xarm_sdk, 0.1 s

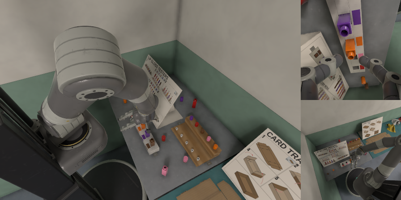R 380 -52 104, 16 33 -93, -85 53 4, 32, tips 0 -29 176, 30 123 158, 0 27 178, -30 124 158. Base. Camera 47 -483 831, 47 51 -72, 71 -70 -3
arm.set_servo_cartesian([380.3, -51.9, 103.8, 177.3, 21.2, -122.8])
arm.set_gripper_position(180)
arm.move_thumb(0.0, -28.8, 175.6)
arm.move_index(30.3, 123.2, 158.1)
arm.move_middle(0.0, 26.7, 178.2)
arm.move_ring(-30.3, 123.9, 157.7)
base.move(0.0, 0.0, 0.0)

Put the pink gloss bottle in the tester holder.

arm.set_servo_cartesian([379.6, -71.1, 128.1, 177.1, 21.1, -124.6])
arm.set_gripper_position(181)
arm.move_thumb(0.0, -28.5, 175.6)
arm.move_index(30.3, 124.0, 157.4)
arm.move_middle(0.0, 26.2, 178.2)
arm.move_ring(-30.3, 123.7, 157.9)
base.move(0.2, 0.0, 0.0)
